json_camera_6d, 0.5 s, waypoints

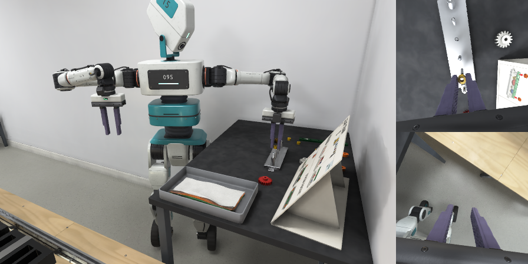R -370 -1 1049, 2 94 35, -100 -1 8, 40. L 350 61 1080, 3 94 35, 89 14 -44, 17. Base. Camera 538, -3 -94 -35
{"right": {"position": [-0.370, -0.001, 1.049], "rotation": [-0.076, 0.348, -0.934, -0.997, -0.006, 0.078], "gripper": 0.040}, "left": {"position": [0.350, 0.061, 1.080], "rotation": [0.463, -0.320, 0.827, 0.886, 0.140, -0.442], "gripper": 0.017}, "base": [0.000, 0.000, 0.000]}

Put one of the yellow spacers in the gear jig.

{"right": {"position": [-0.370, -0.001, 1.049], "rotation": [-0.076, 0.348, -0.934, -0.997, -0.007, 0.078], "gripper": 0.040}, "left": {"position": [0.352, 0.078, 1.087], "rotation": [0.463, -0.319, 0.827, 0.886, 0.138, -0.443], "gripper": 0.000}, "base": [0.000, 0.000, 0.000]}
